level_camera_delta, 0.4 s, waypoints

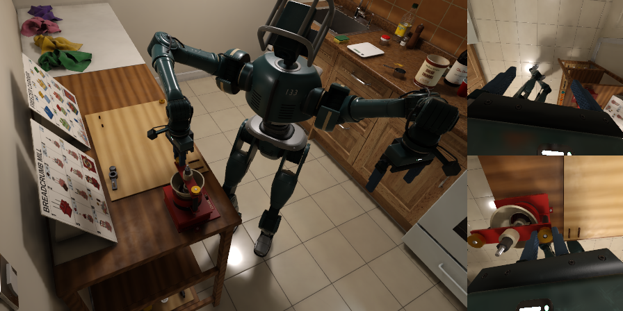R -107 778 741, -1 100 0, -57 0 82, 27. L 454 557 503, 0 100 0, -95 0 -32, 110. Base. Camera 989, 7 71 71, 99 -10 0

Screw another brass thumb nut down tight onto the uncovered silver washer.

R500501500499609500474 L500499500 B500500500
